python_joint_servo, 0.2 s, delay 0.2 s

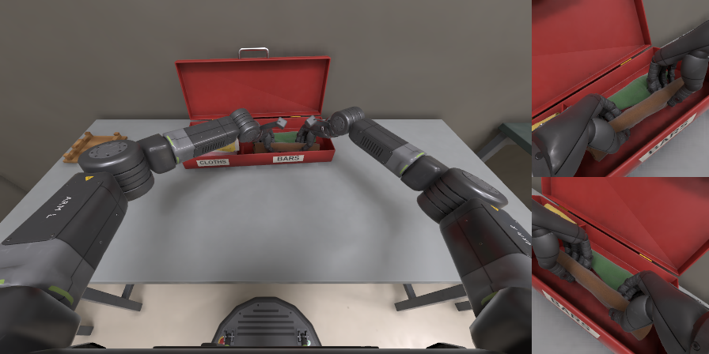R joints 68 29 -67 63 70 -48 20, 653 -136 886, -4 28 -96, 97 25 3, 19, tips 20 32 124, 23 68 126, 4 63 126, -12 60 121, -28 59 109. L joints 78 13 -89 62 58 -44 59, 645 -20 886, 0 -28 -96, -99 12 -3, 10, tips 20 -37 123, 21 -67 126, 4 -57 125, -12 -53 121, -28 -57 109. Torso joints 310. Base. Head 0 49. Camera 86 -1 1397, 64 0 -77, 0 -100 0
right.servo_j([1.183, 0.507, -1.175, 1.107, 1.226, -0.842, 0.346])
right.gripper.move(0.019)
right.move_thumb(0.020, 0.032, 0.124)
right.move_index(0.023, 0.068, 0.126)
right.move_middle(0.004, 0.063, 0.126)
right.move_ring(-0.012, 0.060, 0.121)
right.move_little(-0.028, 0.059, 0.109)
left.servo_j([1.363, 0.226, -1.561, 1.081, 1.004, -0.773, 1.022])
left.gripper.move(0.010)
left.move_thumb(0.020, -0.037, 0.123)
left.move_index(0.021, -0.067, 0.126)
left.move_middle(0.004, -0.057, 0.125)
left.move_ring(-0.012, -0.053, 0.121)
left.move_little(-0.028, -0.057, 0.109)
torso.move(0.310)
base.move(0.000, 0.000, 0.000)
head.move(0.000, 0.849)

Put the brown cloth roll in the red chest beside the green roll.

right.servo_j([1.180, 0.505, -1.176, 1.104, 1.228, -0.841, 0.342])
right.gripper.move(0.004)
right.move_thumb(0.019, 0.059, 0.113)
right.move_index(0.021, 0.048, 0.120)
right.move_middle(0.004, 0.054, 0.122)
right.move_ring(-0.013, 0.058, 0.120)
left.servo_j([1.360, 0.223, -1.562, 1.075, 1.008, -0.771, 1.015])
left.gripper.move(0.000)
left.move_thumb(0.018, -0.051, 0.117)
left.move_index(0.021, -0.053, 0.122)
left.move_middle(0.004, -0.056, 0.123)
left.move_ring(-0.012, -0.057, 0.121)
left.move_little(-0.028, -0.062, 0.109)
